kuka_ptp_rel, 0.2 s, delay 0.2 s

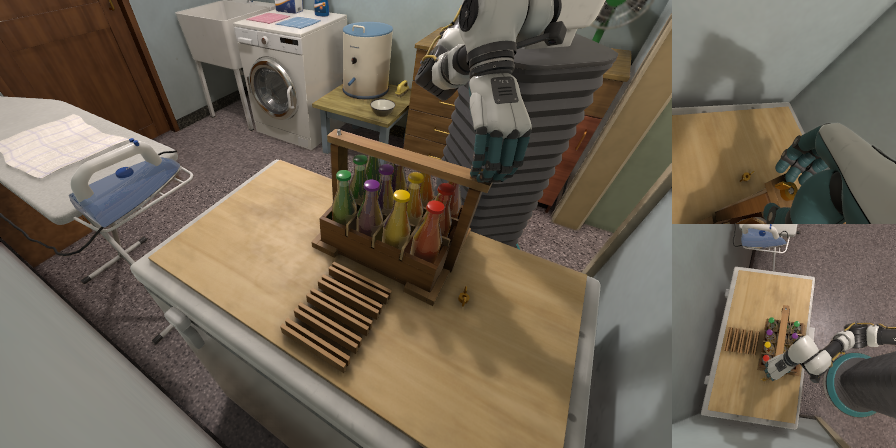R joints 33 35 98 35 -92 4, 542 -417 1111, 0 0 -100, 100 0 0, 31, tips 15 23 124, 21 71 125, 4 68 125, -13 71 121, -28 73 110. Torso joints 448. Base. Camera 957 -716 1425, -71 7 -70, 12 99 -3

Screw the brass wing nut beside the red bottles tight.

PTP_REL {A1 1.53, A2 0.79, A3 -0.22, A4 2.02, A5 -1.27, A6 -1.32}
GRIP(19.2)
SET_thumb({thumb_x -0.2, thumb_y 3.0, thumb_z -0.6})
SET_index({index_x 0.0, index_y -2.5, index_z -0.5})
SET_middle({middle_x 0.0, middle_y 1.3, middle_z -0.3})
SET_ring({ring_x 0.0, ring_y 4.8, ring_z 0.0})
SET_little({little_x 0.0, little_y 4.5, little_z 0.9})
